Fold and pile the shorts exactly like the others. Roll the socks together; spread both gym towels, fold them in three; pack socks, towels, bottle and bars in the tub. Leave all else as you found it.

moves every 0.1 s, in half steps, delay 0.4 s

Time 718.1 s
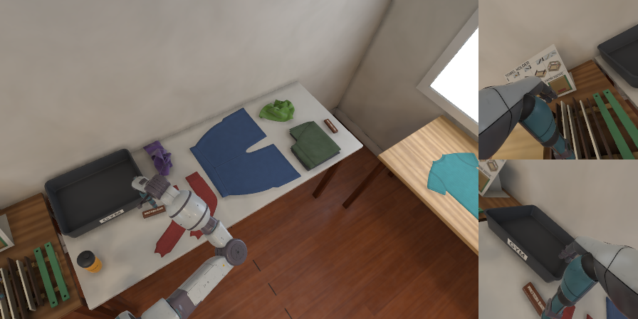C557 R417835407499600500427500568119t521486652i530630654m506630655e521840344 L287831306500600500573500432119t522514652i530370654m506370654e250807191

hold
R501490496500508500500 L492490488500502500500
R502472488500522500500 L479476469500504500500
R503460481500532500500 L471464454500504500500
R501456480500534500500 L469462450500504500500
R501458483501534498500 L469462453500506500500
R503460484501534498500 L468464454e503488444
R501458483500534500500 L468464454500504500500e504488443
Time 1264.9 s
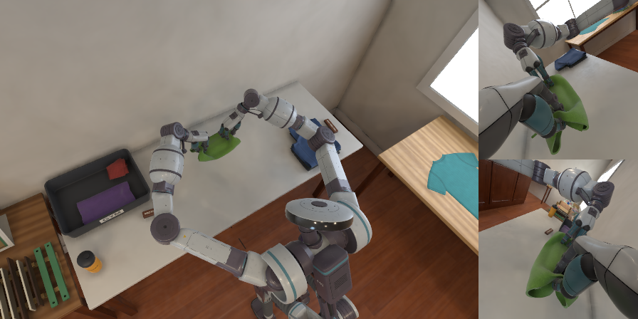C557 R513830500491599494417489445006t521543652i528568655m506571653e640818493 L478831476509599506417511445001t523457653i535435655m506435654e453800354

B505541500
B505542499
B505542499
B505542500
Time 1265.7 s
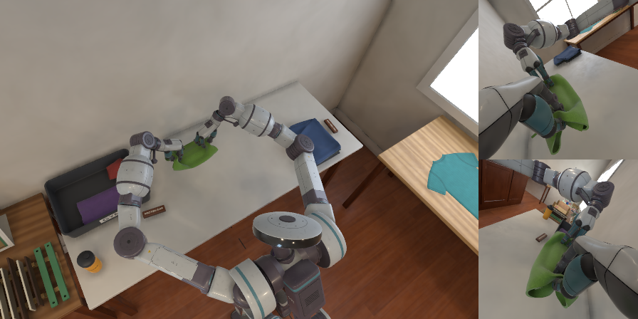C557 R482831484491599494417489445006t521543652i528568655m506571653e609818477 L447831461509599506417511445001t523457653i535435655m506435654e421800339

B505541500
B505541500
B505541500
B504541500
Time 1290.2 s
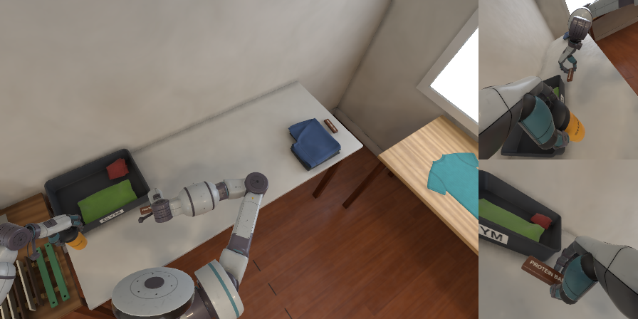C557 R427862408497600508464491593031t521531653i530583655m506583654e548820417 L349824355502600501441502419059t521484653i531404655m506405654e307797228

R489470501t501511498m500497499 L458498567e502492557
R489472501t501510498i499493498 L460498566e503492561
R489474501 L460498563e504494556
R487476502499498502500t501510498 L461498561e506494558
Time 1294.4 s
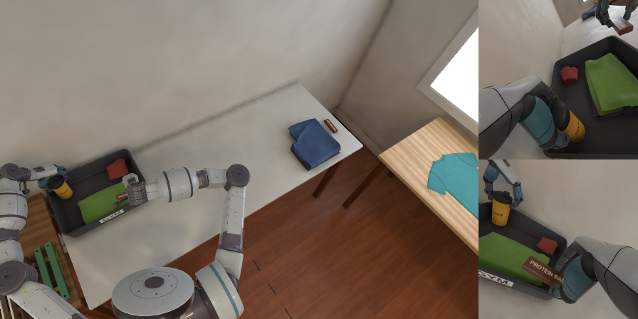C557 R400842416496600508456491590032t521531653i530583655m506583654e524810421 L301851428502600502441503419059t522484653i530404655m506405654e322806305

L500500500
hold
hold
hold
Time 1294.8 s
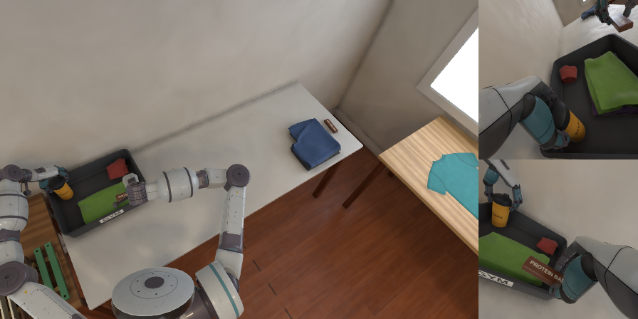C557 R400842416496600508456491590032t521531653i530583655m506583654e524810421 L301853428502600502441503419059t522484653i530404655m506405654e322807305

L501498498
L501500498
hold
L500498500
hold
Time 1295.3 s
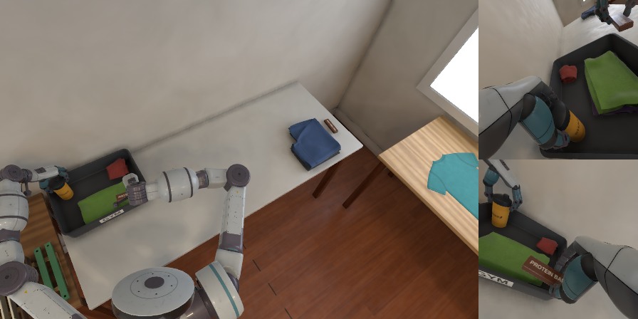C557 R400842416496600508456491590032t521531653i530583655m506583654e524810421 L301853428502600502441503419059t522484653i530404655m506405654e322808305

Rt500510498i500494499
hold
L500498500
L500500500
Rt500509498
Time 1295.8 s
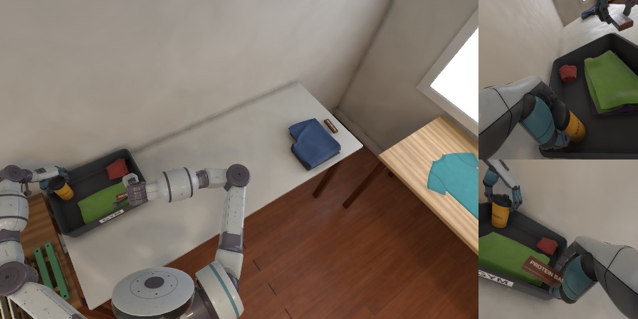C557 R400842416496600508456491590032t521531653i530583655m506583654e524810421 L301854428502600502441503419059t522484653i530404655m506405654e322808305

Rm500498499
hold
hold
Lt500486499i499508499m500505499
Lt499500500i500501500m500501500
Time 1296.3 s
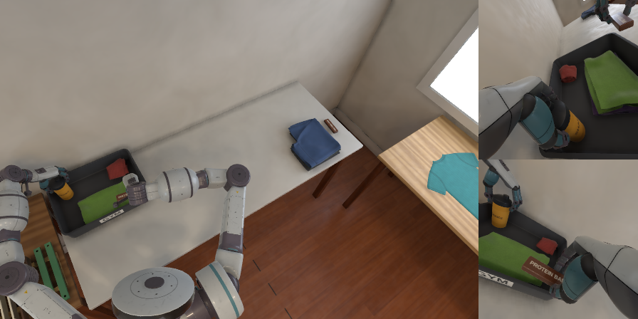C557 R401842416496600508456491590032t521531653i530583655m506583654e524810421 L301854428502600502441503419059t522484653i530404655m506405654e322808305

Rt501510498m500497500 Lt500501500i500499500m500499500
Rm500497499
Lt501500500i500499500m500499500
Li500499500m500499500
Lt500504500i500495500m500495500
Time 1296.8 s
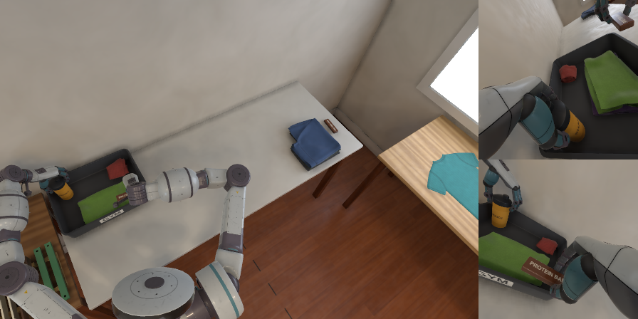C557 R401842416496600508456491590032t520531653i530583655m506584654e524810421 L302854428502600502441503419061t522486653i530403655m506405654e322808305

Lt499507500i500491500m500490500
L500498500t499509500i499489500m500488500
Lt499509500i499490500m500489500
Lt500508500i500492500m500491500
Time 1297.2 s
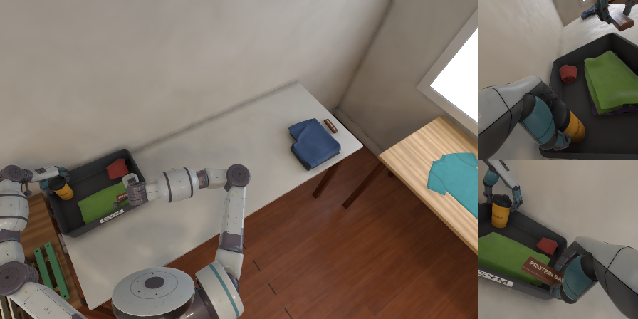C557 R401842416496600508456491590032t520531653i530583655m506584654e524810421 L301854428502600502441503419064t523486653i531401655m506403655e322808305

Lt500504500
Li500498500
hold
hold
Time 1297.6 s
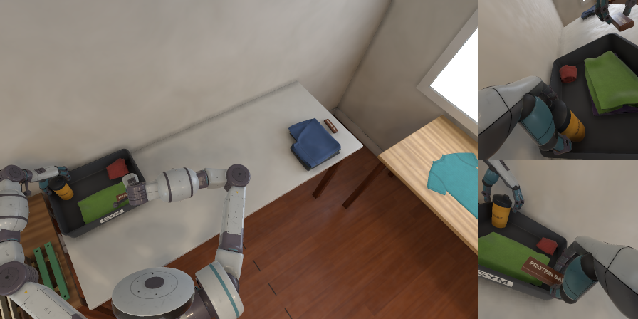C557 R400842416496600508456491590032t520531653i530583655m506584654e524810421 L301854428502600502441503419088t521497654i530388655m506389655e322808305

L500494500
L500488500
L501478498
L501468498
Rt502510498 L500456500e506472505
L500446500
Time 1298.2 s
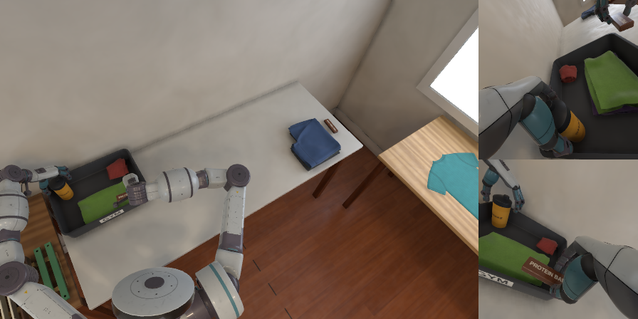C557 R400842416496600508456491590032t520531653i530583655m506584654e524810421 L301853428502600502441503419094t521499654i530385655m506385655e322808305

L500436500
L500438500
L502460501
L500486500
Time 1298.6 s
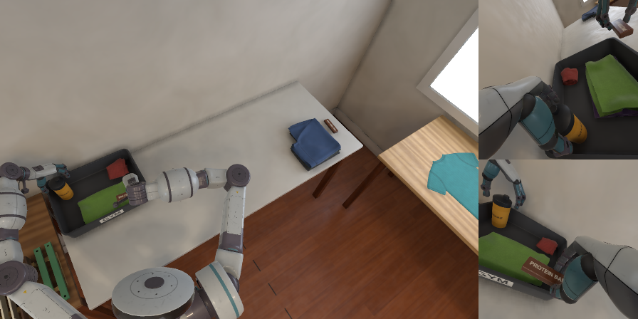C557 R400842416496600508456491590032t521531653i530583655m506584654e524810421 L302847428502600502441503419094t521499654i530385655m506385655e323804306

hold
hold
hold
hold
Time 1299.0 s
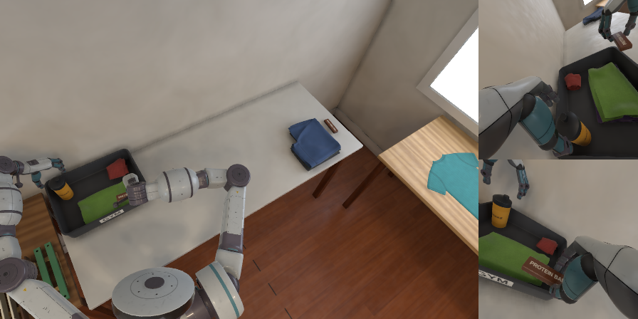C557 R401842416496600508456491590032t521531653i530583655m506583654e524810421 L302835428502600502441503419094t521499654i530385655m506385655e324799307

R492500503 L503488497
R479500509498498499500 L505478491
R466500515498496499500 L507464482e490478478
R455498522500496500500e465492501 L511456475e486472467
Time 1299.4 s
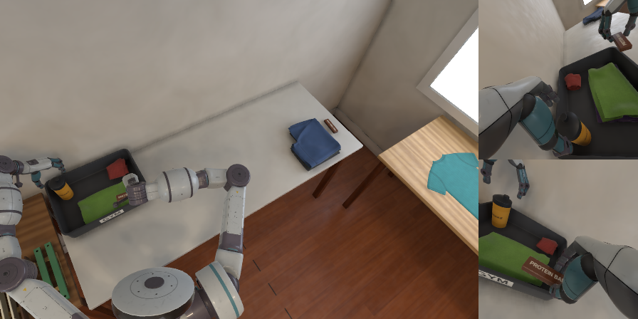C557 R400842416496600508456491590032t521531653i530583655m506583654e524810421 L301835428502600502441503419094t521499654i530385655m506385655e324799307

R445500524502496501500 L516454466
R438500526502496501500 L519464459500498500500
R434504528502494501500 L520476452501496498500
R431506531 L521486444503494497500
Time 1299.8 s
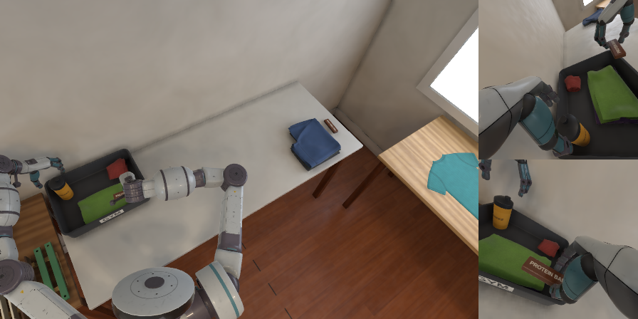C557 R395842418496600507455492589032t521531653i530583655m506583654e521810422 L303830426501600502441503419094t521499654i530385655m506385655e323797305

R431510531502496501500e446502499 L521490439503492497500e463496413
R431510531502496501500e446500496 L522488434503492497500e472492413
R433512529502496501500e447504494 L523490430503492497500e475496415
R433516529502494501500e447508494 L524492429503492497500e475502413
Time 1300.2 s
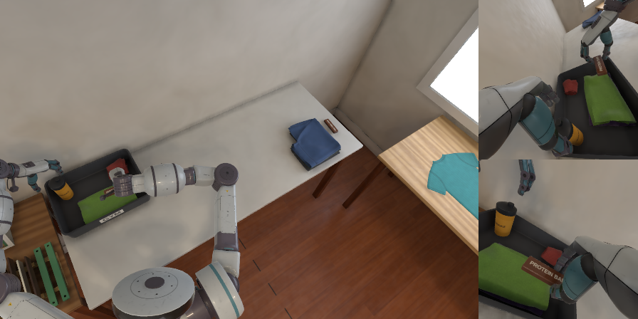C557 R382842424496600507452492587032t521531653i530583655m506583654e511810422 L307823416501600503443503418094t521499654i530385655m506385655e318793293

R434520531e448510493 L523496427501492496500e481504415
R437522530500496503500e451512492 L523498427500494497500e484506418
R440524527500496503500 L521498429501492498500e487508420
R443524527502496501500 L522496432503492497500e491508416
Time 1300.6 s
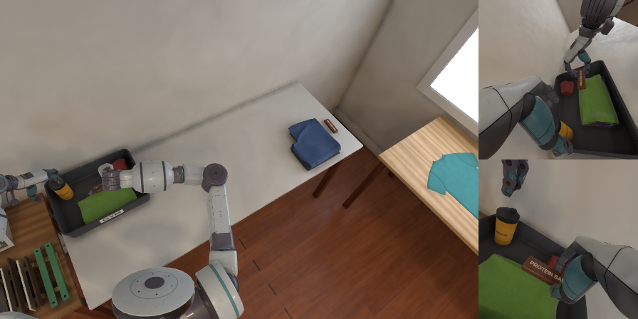C557 R367845430496600507449492586032t521531653i530583655m506583654e498810421 L312821402502600505448505415094t521499654i530385655m506385655e311792274

R447526525502496501500 L520498433504490495500e494506418
R449530525502496501500 L519500432503488497500
R450538528 L519500432503488497500
R451548527 L520500433503488497500
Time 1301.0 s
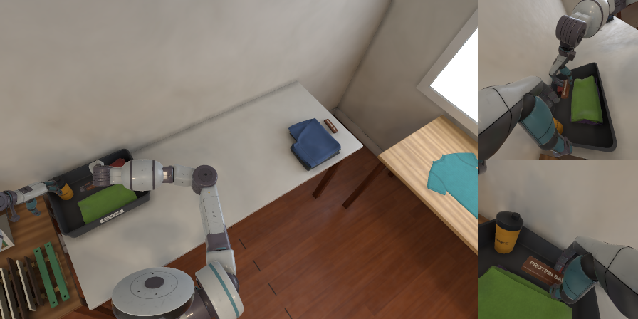C557 R354850437496600506446492584032t521531653i530583655m506583654e487812419 L317820387502600507454507412094t521499654i530385655m506385655e308793256

R461558522 L517500433504488498500
R470564517e477528490 L517500433504488498500
R485560508e491526495 L516500438503490497500
R496552502e501526498 L516498448503492497500
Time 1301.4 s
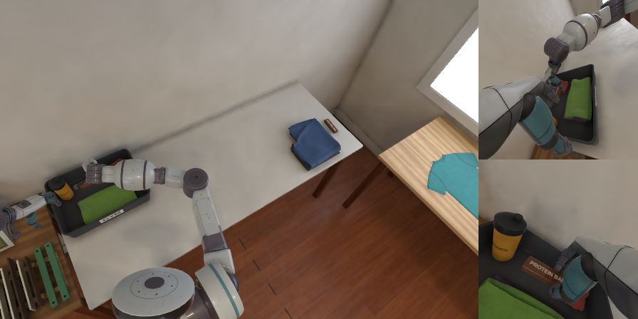C557 R343857442496600507444492583032t521531653i530583655m506583654e477816416 L322820373503599510462510408094t521499654i530385655m506385655e307795238

R502542501e503524500 L513498461501494498500
R502532501502500501500e503518500 L508500472501496498500
R502516501e504508501 L503502487
L500502494498498499500
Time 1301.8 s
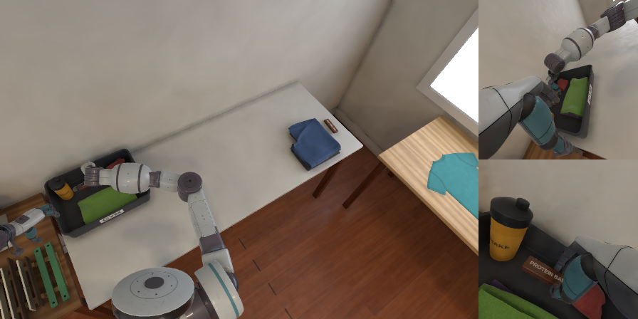C557 R337869445496600507444492583032t521531653i530583655m506583654e471821414 L326820359503599513470513406094t521499654i530385655m506385655e308799222

R500498500 L500500500
hold
hold
hold
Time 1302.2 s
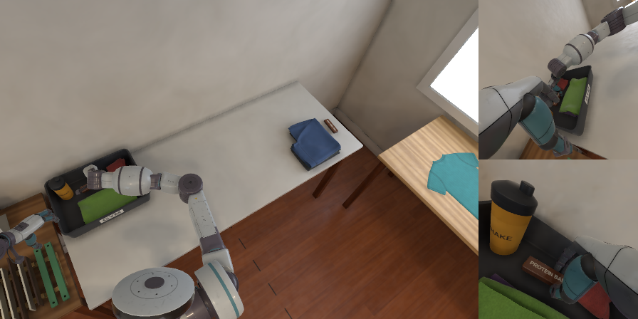C557 R337875445495600507444491583032t521531653i530583655m506583654e471825414 L327820354504599514472515405094t521499654i530385655m506385655e309801215

R500506500
R500512500
R500514500
R500510500
R500508500
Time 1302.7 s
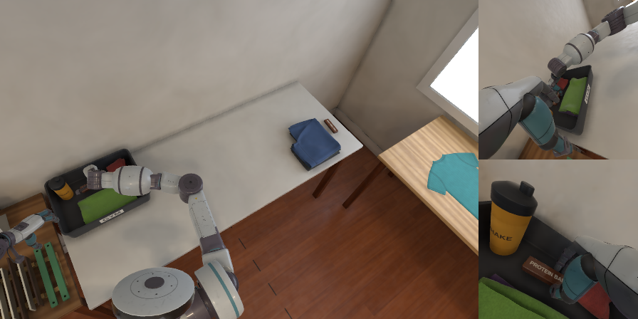C557 R337875445495600508444491583032t521531653i530583655m506583654e471825414 L327820354504599513473514405094t521499654i530385655m506385655e309801215

R500506500
hold
hold
hold
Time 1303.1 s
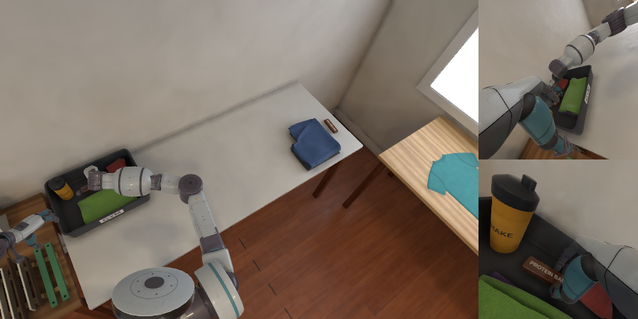C557 R337877445495600508444491583032t521531653i530583655m506583654e471827414 L327820354504599513473514405094t521499654i530385655m506385655e309801215

R500502500
R500504500
hold
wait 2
R500502500
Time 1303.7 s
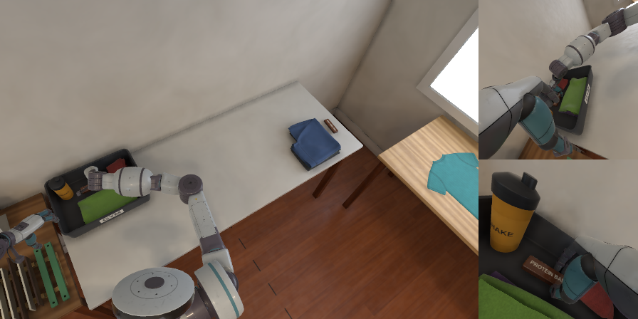C557 R337878445495600507444491583032t521531653i530583655m506583654e471827414 L327820354504599513473514405094t521499654i530385655m506385655e309801215

R500504500
hold
R500504500t501511498i500492498m500498500
hold
hold
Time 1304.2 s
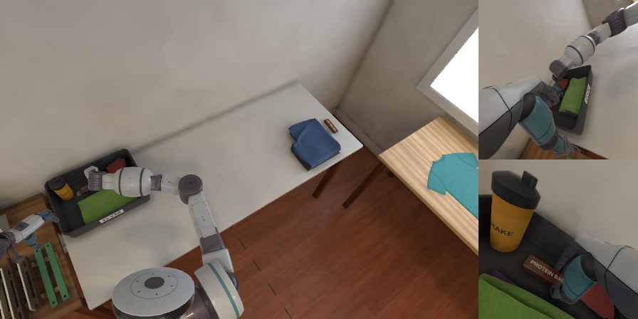C557 R337878445495600507444491583032t521531653i530583655m506584654e471827414 L327820354504599513473514405094t521499654i530385655m506385655e309801215

R500502500t501505499i500496499m500498500
R500500500t500499500i499500500m500500499
Ri500501500
Rt500499500m500501500
Ri500501500m500501500
Rt500499500i500501500m500502500
Rt500495500i500505500m500505500
Rt500491500i500509500m500508500
Ri500509499m500508500
hold
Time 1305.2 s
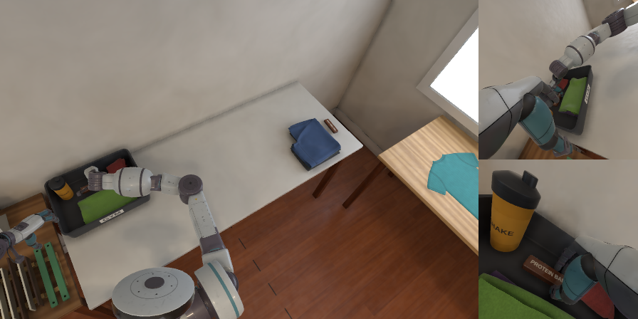C557 R337878445495600507444491583035t521530653i530585655m506585654e471827414 L327820354504599513473514405094t521499654i530385655m506385655e309801215

Ri500502500
hold
hold
R500486500t501500500
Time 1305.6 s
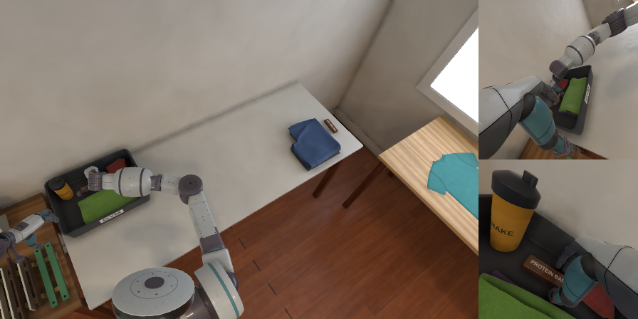C557 R337878445495600507444491583052t521522653i530594655m505594654e471827414 L327820354504599513473514405094t521499654i530385655m506385655e309801215

R500470500
R500450500e503470503
R503438497e500462503
R511416496500496500500e513456506
R521406494500492500500e523456510
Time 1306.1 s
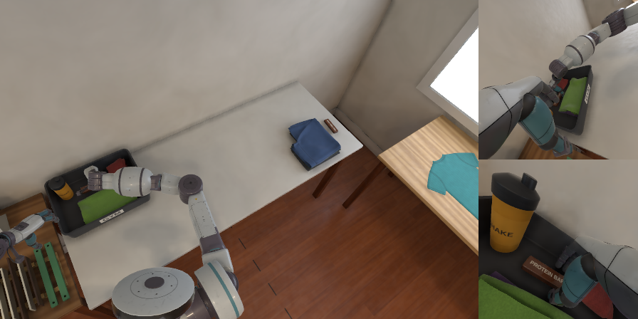C557 R337876445495600507444491583054t521521653i530595655m505595654e471827414 L327820354504599513473514405094t521499654i530385655m506385655e309801215

R535404496500492500500e536456513
R545414494498490499500e544460514
R551432496498488499500e554470514
R555456497498484499500e561484515
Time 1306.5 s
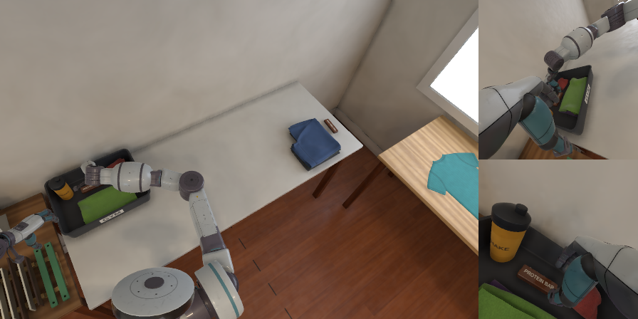C557 R339862445495600508443491582054t522521653i530595655m505595654e472820415 L327820354504599513473514405094t521499654i530385655m506385655e309800215

R562476501497478500500e575498517
R570486504497472500500e586506516
R580488508498470499500e596508514
R587488512498468499500e597510509
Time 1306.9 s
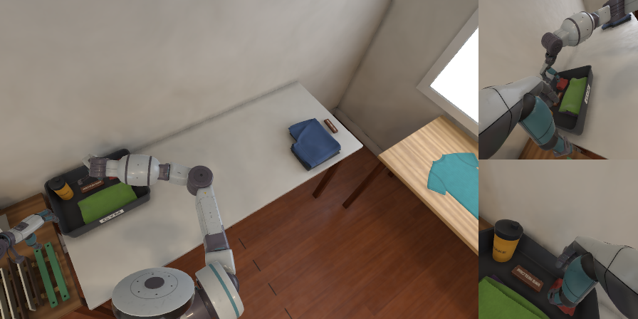C557 R348845443494600508436491577054t522521653i530595655m505595654e482812418 L327820354504599514473514405094t521499654i530385655m506385655e309800215

R593492514497468500500e603514506
R599494516497468500500e604512502
R604498517498468499500e606514496
R604494517498468499500e603514491
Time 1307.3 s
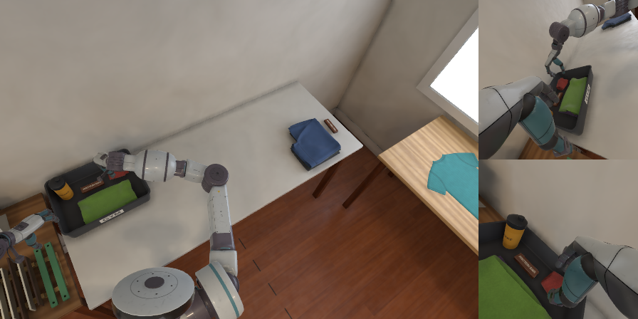C557 R364841444493600506422491562054t522521653i530595655m505595654e499812421 L327820354504599513473514405094t521499654i530385655m506385655e309801215

R604496517497468500500e591514489
R602500516497468500500e585516486
R599500516497470500500e580514484
R597502512498470499500e574512481
